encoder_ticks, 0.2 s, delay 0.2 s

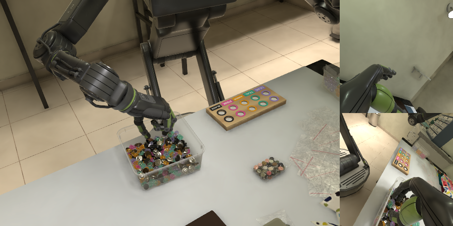R joints 43 46 -39 88 94 -89 -70, 447 -233 50, -1 0 -100, -14 99 0, 28, tips 15 25 124, 23 68 125, 6 68 125, -10 40 66, -21 39 59. L joints 38 39 -16 120 46 -44 89, 545 131 390, 38 -92 -12, -91 -35 -22, 96, tips 15 12 123, 21 -106 124, 4 -106 125, -13 -107 122, -28 -104 102. Torso joints 343. Camera 1066 -311 602, -77 15 -62, 26 96 -9
2533,2574,1608,3053,3115,1035,1247,28,15,25,124,23,68,125,6,68,125,-10,40,66,-21,39,59,2483,2487,1869,3411,2574,1547,3057,96,15,12,123,21,-106,124,4,-106,125,-13,-107,122,-28,-104,102,343

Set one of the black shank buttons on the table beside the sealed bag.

2546,2563,1599,3035,3122,1005,1202,28,15,25,124,23,68,125,6,68,125,-10,40,66,-21,39,59,2482,2487,1869,3412,2574,1547,3057,96,15,12,123,21,-106,124,4,-106,125,-13,-107,122,-28,-104,102,343
